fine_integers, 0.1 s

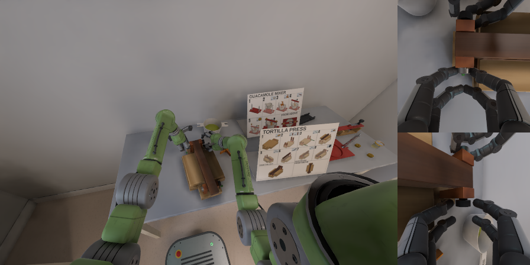R 602 -173 94, 67 37 -64, 67 6 74, 34, tips 18 -25 147, 18 25 146, -18 24 146, -18 -24 147. L 590 -44 92, 3 -31 -95, -100 -9 0, 17, tips 18 16 146, 18 -17 146, -18 -5 142, -18 5 142. Base. Camera 111 -18 729, 66 -15 -74, -22 -98 0
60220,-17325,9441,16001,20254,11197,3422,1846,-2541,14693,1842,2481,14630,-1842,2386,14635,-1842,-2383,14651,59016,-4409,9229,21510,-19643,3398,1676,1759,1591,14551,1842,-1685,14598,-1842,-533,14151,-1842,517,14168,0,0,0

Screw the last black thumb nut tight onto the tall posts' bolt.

60271,-17407,9296,15411,19781,11689,3429,1846,-2533,14700,1842,2515,14625,-1842,2398,14640,-1842,-2407,14656,59033,-4395,9291,21491,-19656,3416,182,1761,-315,13649,2042,1509,12900,-1842,1147,13248,-1842,-1069,13289,0,2,-1
